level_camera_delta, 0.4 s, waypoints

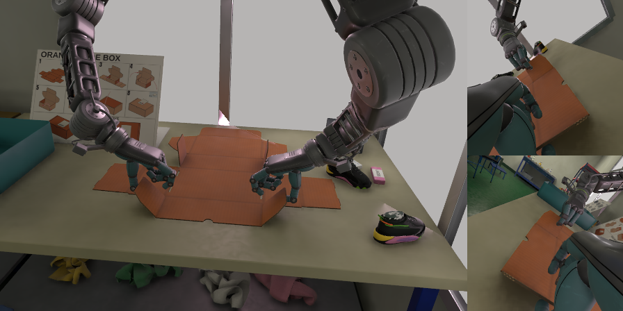R 102 460 729, -23 97 1, -97 -23 9, 25, tips 16 19 106, 16 74 108, 6 44 74, -10 40 66. L -169 463 753, 24 97 -2, -97 24 9, 25, tips 16 -19 107, 16 -74 107, 6 -44 74, -10 -40 66. Base. Camera 495, 2 43 90, 100 -4 0

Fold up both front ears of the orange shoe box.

R440477505501500509499t500501500i500500501m500500500r500500500 L560477495499500489499t501499499i500500500m500500500r500500500 B500500500
